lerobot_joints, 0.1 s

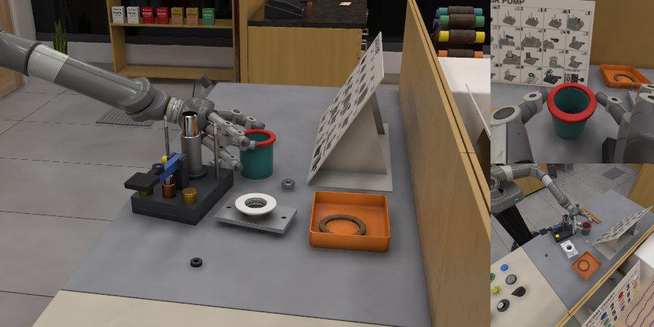R joints -102 98 -69 103 48 -5 147, 656 381 99, 96 -2 -28, -2 -100 0, 87, tips 0 -57 176, 30 121 160, 0 54 178, -30 122 160. Torso joints 853. Base. Camera 812 -893 625, -12 90 -42, 99 13 -2
{"j1.pos": -101.9, "j2.pos": 98.3, "j3.pos": -68.7, "j4.pos": 103.1, "j5.pos": 47.7, "j6.pos": -5.4, "j7.pos": 147.1, "grip.pos": 57, "thumb_x.pos": 0.0, "thumb_y.pos": -56.8, "thumb_z.pos": 175.9, "index_x.pos": 30.3, "index_y.pos": 120.9, "index_z.pos": 160.4, "middle_x.pos": 0.0, "middle_y.pos": 53.9, "middle_z.pos": 177.9, "ring_x.pos": -30.3, "ring_y.pos": 121.8, "ring_z.pos": 159.7, "t1.pos": 852.9, "forward.pos": 0.0, "left.pos": 0.0, "turn_left.pos": 0.0}

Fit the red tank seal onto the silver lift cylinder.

{"j1.pos": -101.8, "j2.pos": 98.3, "j3.pos": -68.6, "j4.pos": 103.1, "j5.pos": 47.7, "j6.pos": -5.4, "j7.pos": 147.1, "grip.pos": 46, "thumb_x.pos": 0.0, "thumb_y.pos": -52.8, "thumb_z.pos": 175.9, "index_x.pos": 30.3, "index_y.pos": 116.9, "index_z.pos": 163.4, "middle_x.pos": 0.0, "middle_y.pos": 37.9, "middle_z.pos": 176.9, "ring_x.pos": -30.3, "ring_y.pos": 116.8, "ring_z.pos": 163.7, "t1.pos": 852.9, "forward.pos": 0.1, "left.pos": 0.0, "turn_left.pos": 0.0}
